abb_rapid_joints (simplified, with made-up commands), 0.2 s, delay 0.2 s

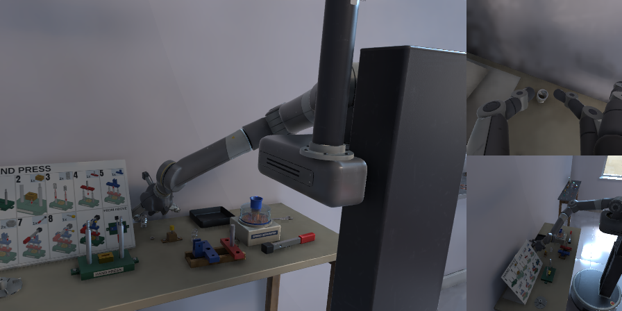R joints 18 104 62 86 39 -60 11, 745 286 52, 69 16 -70, 32 -94 9, 36, tips 0 -31 176, 30 125 157, 0 29 178, -30 124 157. Torso joints 979. Base. Camera -539 572 558, 88 -44 -20, -43 -90 5
MoveAbsJ [17.8,103.5,62.5,85.8,39.4,-59.7,10.9], v10, fine, tool0;
g_MoveTo 36.1;
Set_thumb [0.0,-30.7,175.6];
Set_index [30.3,125.0,156.8];
Set_middle [0.0,28.6,177.9];
Set_ring [-30.3,124.5,156.9];
Set_torso [978.7];
Set_base [0.0,0.0,0.0];

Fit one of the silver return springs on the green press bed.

MoveAbsJ [17.8,104.8,62.7,85.1,38.4,-59.5,10.5], v30, fine, tool0;
g_MoveTo 36.2;
Set_thumb [0.0,-31.1,175.7];
Set_index [30.3,125.0,156.9];
Set_middle [0.0,28.9,178.0];
Set_ring [-30.3,125.2,156.8];
